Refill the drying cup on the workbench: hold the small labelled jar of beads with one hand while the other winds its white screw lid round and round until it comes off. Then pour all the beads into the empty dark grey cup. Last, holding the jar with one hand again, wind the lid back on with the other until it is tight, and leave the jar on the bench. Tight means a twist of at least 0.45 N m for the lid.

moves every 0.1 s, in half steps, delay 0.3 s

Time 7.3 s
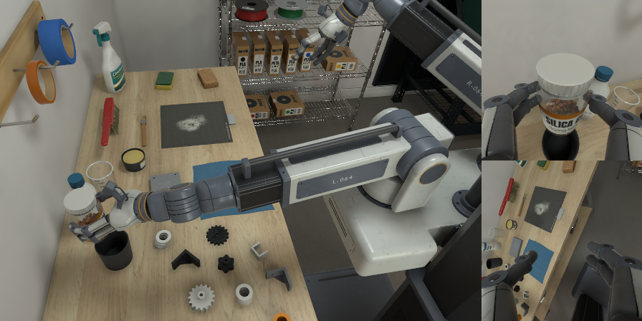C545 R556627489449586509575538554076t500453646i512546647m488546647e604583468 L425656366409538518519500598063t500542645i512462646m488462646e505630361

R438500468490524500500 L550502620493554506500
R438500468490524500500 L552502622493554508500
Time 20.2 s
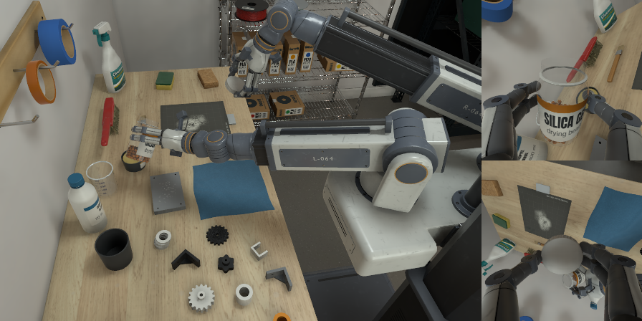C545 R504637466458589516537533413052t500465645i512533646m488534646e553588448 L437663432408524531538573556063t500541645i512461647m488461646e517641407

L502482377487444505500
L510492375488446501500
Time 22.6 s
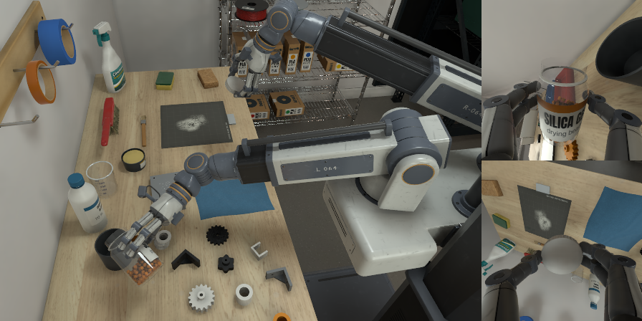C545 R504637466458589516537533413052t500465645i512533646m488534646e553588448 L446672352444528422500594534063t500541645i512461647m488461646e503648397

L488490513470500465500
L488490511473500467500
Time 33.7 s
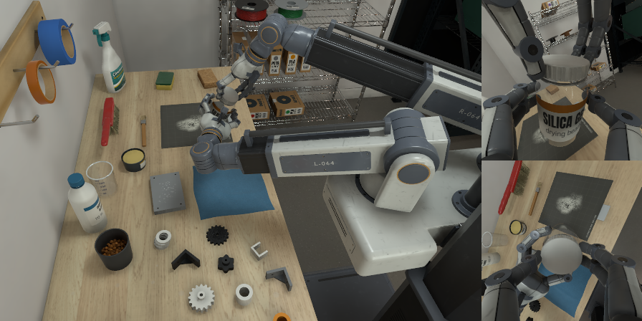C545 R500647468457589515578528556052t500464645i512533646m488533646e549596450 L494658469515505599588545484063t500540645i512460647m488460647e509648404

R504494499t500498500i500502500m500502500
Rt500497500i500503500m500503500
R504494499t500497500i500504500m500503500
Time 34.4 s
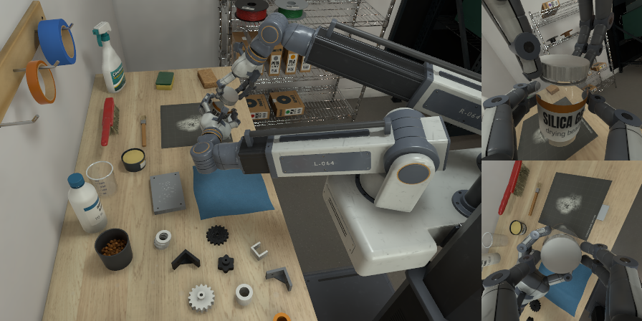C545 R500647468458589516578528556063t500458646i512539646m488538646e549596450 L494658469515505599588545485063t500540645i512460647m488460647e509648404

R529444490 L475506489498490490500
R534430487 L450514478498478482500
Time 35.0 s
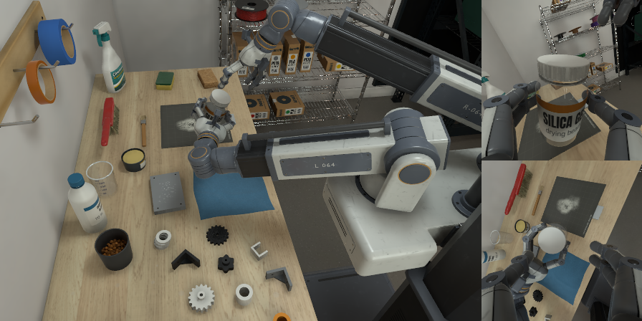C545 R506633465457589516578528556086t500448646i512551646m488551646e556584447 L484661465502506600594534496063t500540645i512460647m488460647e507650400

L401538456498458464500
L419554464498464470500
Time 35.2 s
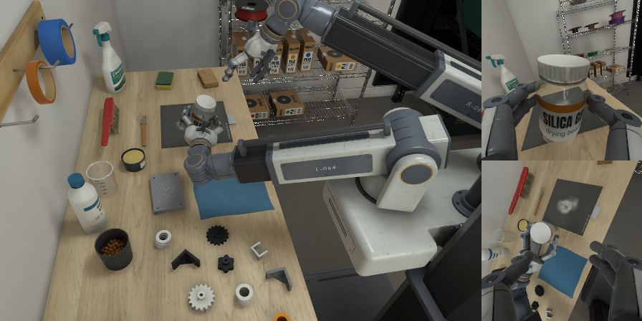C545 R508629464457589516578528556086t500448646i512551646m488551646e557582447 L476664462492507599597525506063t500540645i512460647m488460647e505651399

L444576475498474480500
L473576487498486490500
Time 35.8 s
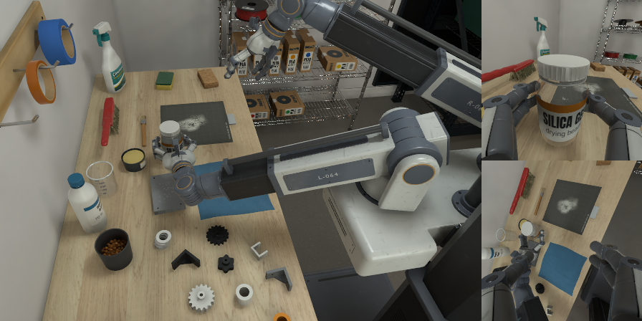C545 R509627464458589516578528556086t500448646i512551646m488551646e558580446 L454682453466513593594500534063t500540645i512460647m488460647e498663394

hold
hold
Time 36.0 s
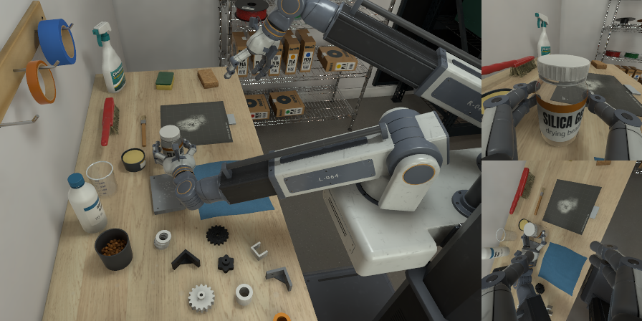C545 R509627464458589516578528556086t500448646i512551646m488551646e558580446 L454685453466513593594500534063t500540645i512460647m488460647e498666394

L502500500
L502502500
L502506500
L502496500
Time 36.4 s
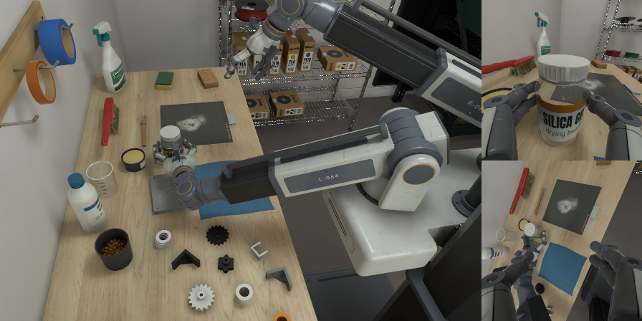C545 R509627464458589516578528556086t500448646i512551646m488551646e558580446 L454686453466514593594500534063t500540645i512460647m488460647e498667394

hold
hold
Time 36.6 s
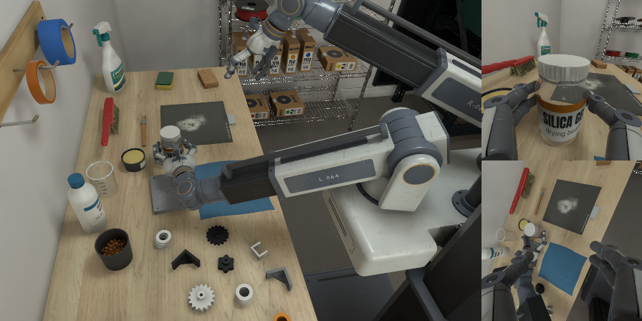C545 R509627464458589516578528556086t500448646i512551646m488551646e558580446 L454686453466514593594500534063t500540645i512460647m488460647e498667394

hold
hold
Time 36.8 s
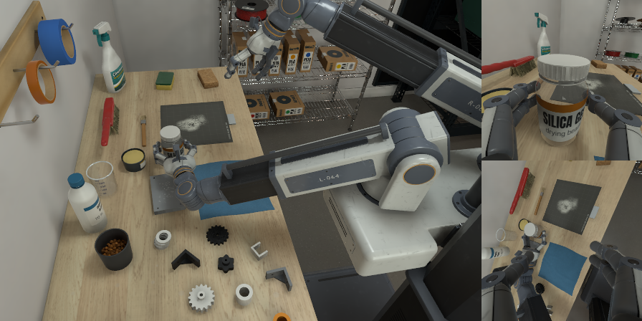C545 R509627464458589516578528556086t500448646i512551646m488551646e558580446 L454686453466514593594500534063t500540645i512460647m488460647e498667394

hold
Lt500486498i500513498m500513498
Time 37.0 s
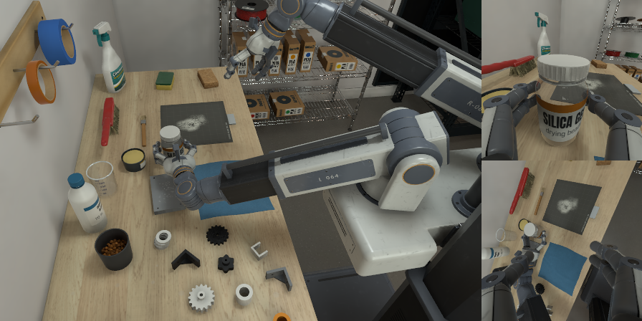C545 R509627464458589516578528556086t500448646i512551646m488551646e558580446 L454686453466514593594500534063t500540645i512460647m488460647e498667394

Lt500501500i500501500m500501500
L502496498t500501500i500498500m500498500
Lt500502500i500497500m500497500
L503496495t500502500i500496500m500496500
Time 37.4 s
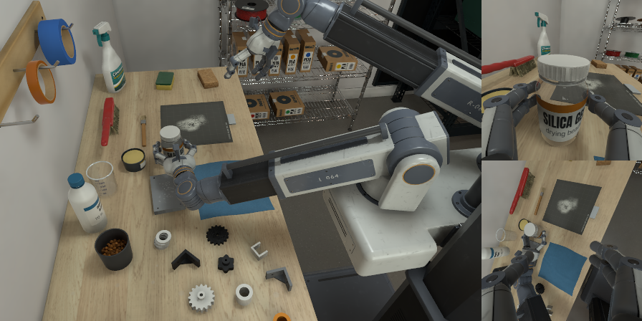C545 R509627464458589516578528556086t500448646i512551646m488551646e558580446 L454686453466514593594500534064t500540645i512460647m488460647e498667394

L505496495t500508500i500492500m500492500
L506490489t500509500
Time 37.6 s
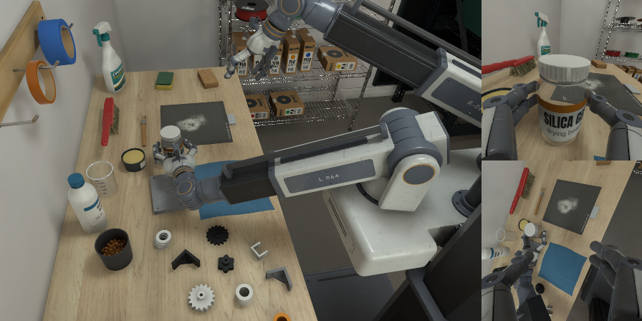C545 R509627464458589516578528556086t500448646i512551646m488551646e558580446 L454686453466514593594500534068t500542645i512458647m488458647e498667394

L508480482t500507500m500495500
L514462462
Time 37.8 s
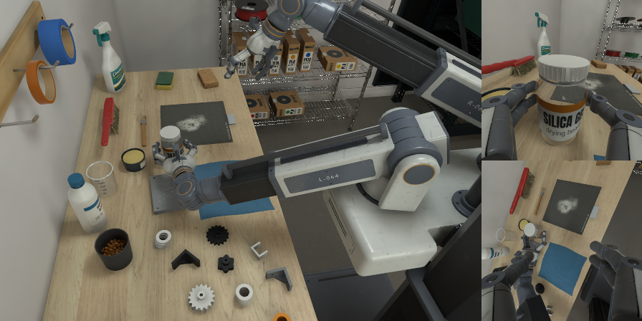C545 R509627464458589516578528556086t500448646i512551646m488551646e558580446 L455685452466514593594500534073t500545645i512455647m488455647e499666393

L523448444
L525434435
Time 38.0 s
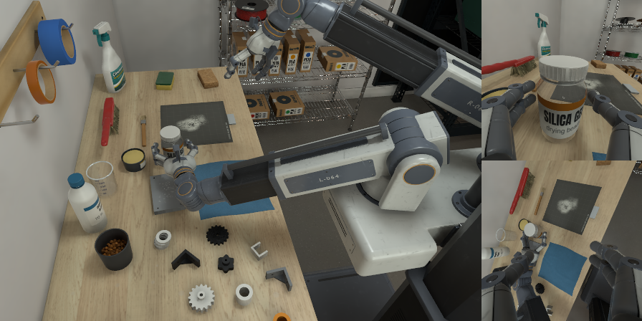C545 R509627464458589516578528556086t500448646i512551646m488551646e558580446 L455685451466514593594500534082t500550645i512451647m488451647e499666393

L527428435
L524426438
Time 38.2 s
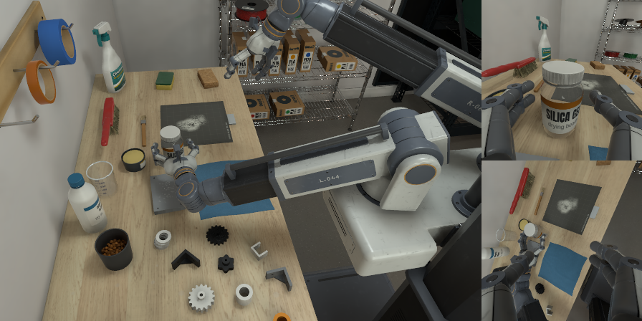C545 R509627464458589516578528556086t500448646i512551646m488551646e558580446 L456681447466514593594500535084t500551645i512450647m488450647e500664390

L522430442
L517446455
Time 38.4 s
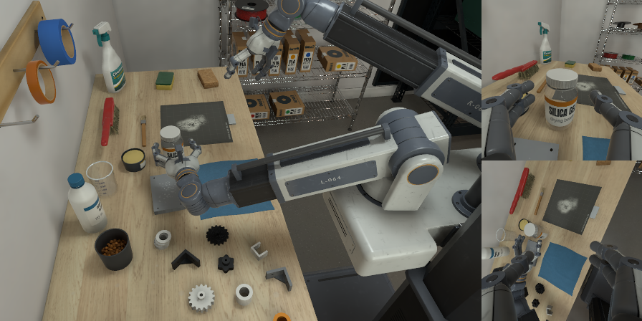C545 R509627464458589516578528556086t500448646i512551646m488551646e558580446 L460672439466514593594500535085t500552645i512450647m488450647e505655382

L512462471
L507480486
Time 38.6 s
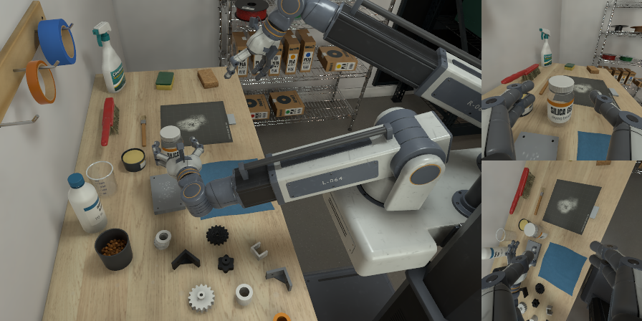C545 R509627464458589516578528556086t500448646i512551646m488551646e558580446 L462665432466514593594500535085t500552645i512450647m488450647e507649378

hold
hold
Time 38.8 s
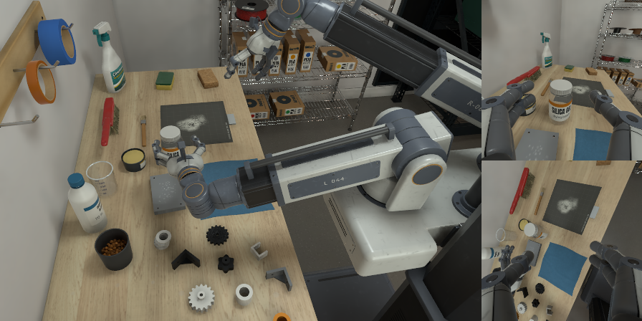C545 R509627464458589516578528556086t500448646i512551646m488551646e558580446 L463662430466514593594500535085t500552645i512450647m488450647e508647376

hold
hold
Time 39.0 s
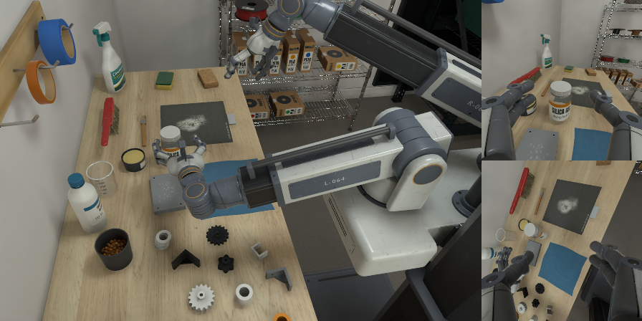C545 R509627464458589516578528556086t500448646i512551646m488551646e558580446 L463661429466514593594500534085t500552645i512450647m488450647e509646375

hold
hold
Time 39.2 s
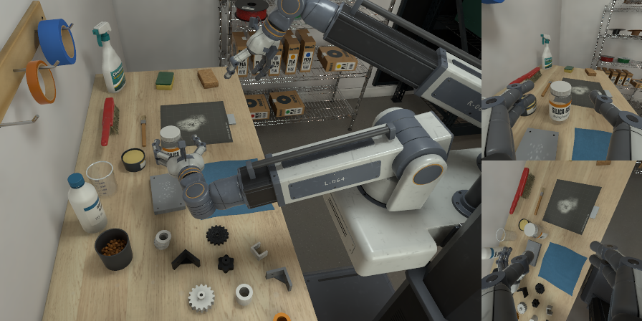C545 R509627464458589516578528556086t500448646i512551646m488551646e558580446 L463661429466514593594500534085t500552645i512450647m488450647e509646375

hold
hold
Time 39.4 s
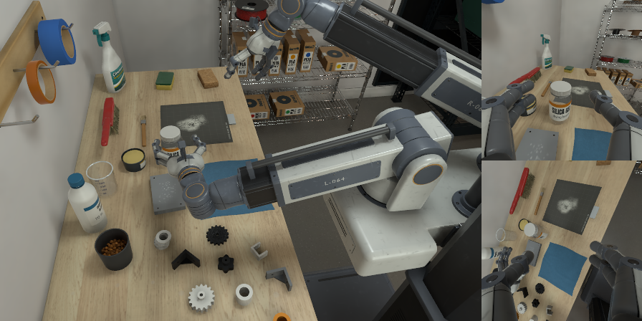C545 R509627464458589516578528556086t500448646i512551646m488551646e558580446 L463661429466514593594500534085t500552645i512450647m488450647e509646375

hold
hold
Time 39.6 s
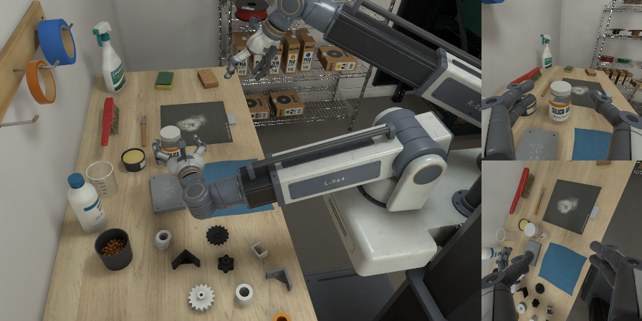C545 R509627464458589516578528556086t500448646i512551646m488551646e558580446 L463661429466514593594500534085t500552645i512450647m488450647e509646375

hold
hold
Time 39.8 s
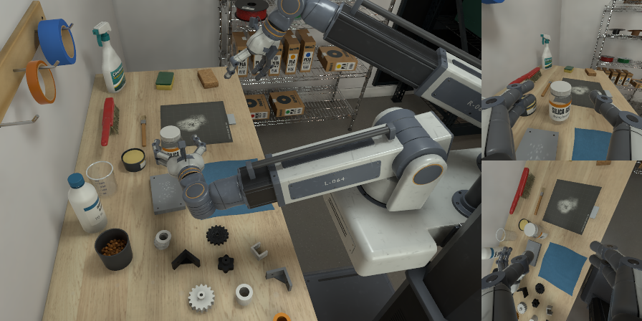C545 R509627464458589516578528556086t500448646i512551646m488551646e558580446 L463661429466514593594500534085t500552645i512450647m488450647e509646375

done
